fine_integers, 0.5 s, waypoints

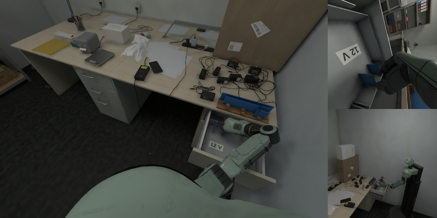R 407 -544 102, 49 -35 -80, 60 80 2, 16, tips 19 38 149, 31 73 150, 8 74 150, -13 48 79. Base. Head -18 52. Camera 102 -24 858, 59 -19 -79, -31 -95 0
40723,-54416,10158,7930,23813,-2448,1614,1949,3832,14865,3089,7308,15032,804,7403,14998,-1339,4843,7916,0,0,0,-3143,9044

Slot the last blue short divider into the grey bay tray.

38589,-54262,17064,9933,22867,-2917,1582,1951,3812,14877,3087,7300,15032,801,7400,15001,-1342,4856,7870,-22,2,-5,-3142,9044
